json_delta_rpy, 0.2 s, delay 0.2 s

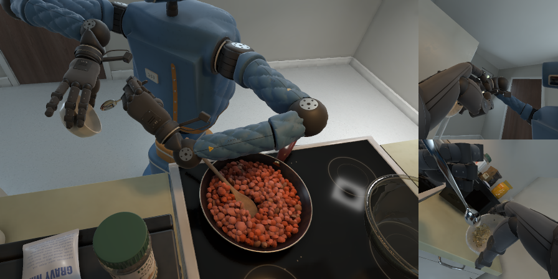R 514 53 202, 48 12 -87, 71 53 47, 96, tips 11 -14 120, 30 110 121, 6 107 127, -22 144 97. L 391 124 254, -55 -84 -3, -57 40 -72, 0, tips 17 -35 108, 24 -52 109, 6 -44 69, -13 -41 62. Camera 772 538 644, -61 -31 -73, -52 85 8

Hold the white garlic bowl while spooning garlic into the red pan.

{"right": {"position": {"x": 0.0, "y": -0.1, "z": 0.0}, "grip": 0.95}, "left": {"position": {"x": -0.2, "y": 0.6, "z": 0.0}}}
